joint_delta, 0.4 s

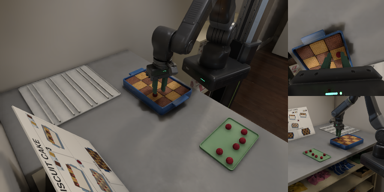R joints -23 38 96 0 47 -64, 502 117 931, 0 0 -100, 100 -5 0, 30. Torso joints 487. Base. Camera 885 628 1419, -40 -66 -64, -87 49 4

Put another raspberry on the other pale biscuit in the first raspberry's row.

R360475538501488639504 B500500500
